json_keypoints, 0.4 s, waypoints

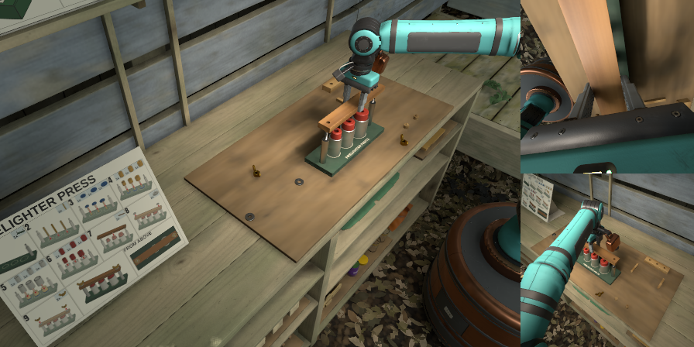R 730 107 184, 0 0 -100, 95 -30 0, 43. Camera 514 1213 960, 31 -64 -70, -90 -44 0
{"arm": {"points": [730.4, 107.4, 304.3, 699.8, 116.6, 184.4, 760.3, 97.8, 184.3]}}

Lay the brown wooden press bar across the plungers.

{"arm": {"points": [730.6, 107.4, 297.4, 705.0, 114.5, 177.5, 755.4, 99.2, 177.4]}}
